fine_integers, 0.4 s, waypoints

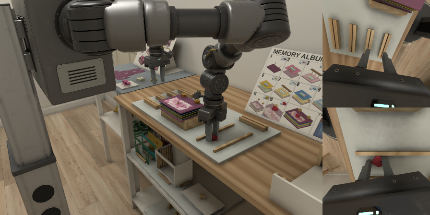R 451 -227 28, 0 0 -100, 97 22 0, 31. L 478 172 133, 0 0 -100, -100 -1 0, 36. Base. Camera -115 -812 512, 47 78 -41, 84 -54 -5
45073,-22672,2768,-19567,-24559,-55,3069,47847,17205,13302,22301,-22122,71,3646,0,0,0

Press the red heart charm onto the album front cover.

45068,-23523,4686,-19673,-24472,-57,49,47848,17206,13299,22301,-22121,70,3646,-2,0,-4
